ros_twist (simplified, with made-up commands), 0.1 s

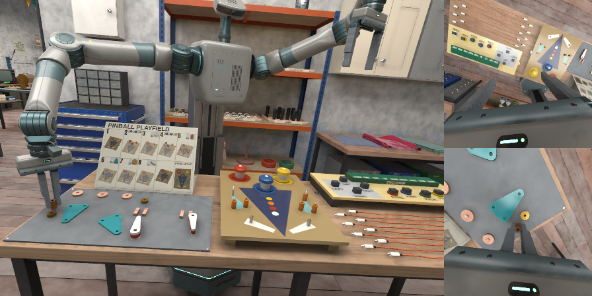R 329 -746 30, 0 0 -100, 33 -94 0, 15. L 632 229 533, 0 0 -100, 0 -100 0, 128. Base. Camera 1130 -598 452, -82 48 -30, 48 87 7

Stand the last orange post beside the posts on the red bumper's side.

right_twist: {linear: {x: 0.025, y: 0.063, z: 0.168}, angular: {x: 0.00, y: 0.00, z: 0.00}}
right_gripper: {position: 0.000}
left_twist: {linear: {x: 0.000, y: 0.000, z: 0.000}, angular: {x: 0.00, y: 0.00, z: 0.00}}
left_gripper: {position: 0.128}
cmd_vel: {linear: {x: 0.000, y: 0.000}, angular: {z: 0.00}}
